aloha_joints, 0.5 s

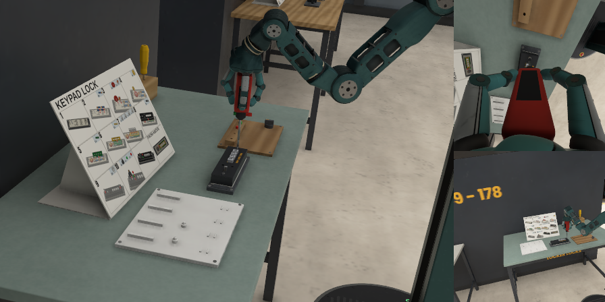R joints -23 34 99 -24 -100 -151, 547 154 183, 0 3 -100, -95 30 1, 41, tips 0 -30 151, 26 15 151, -23 13 151. Torso joints 725. Base. Camera 276 1752 744, 17 -90 -40, -97 -22 9
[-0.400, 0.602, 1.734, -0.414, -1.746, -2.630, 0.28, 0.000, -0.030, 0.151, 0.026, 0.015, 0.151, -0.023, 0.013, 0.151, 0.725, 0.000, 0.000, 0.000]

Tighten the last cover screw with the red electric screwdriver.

[-0.400, 0.597, 1.725, -0.412, -1.739, -2.626, 0.18, 0.001, 0.002, 0.134, -0.008, -0.017, 0.122, 0.000, -0.002, 0.138, 0.725, 0.000, 0.000, 0.000]
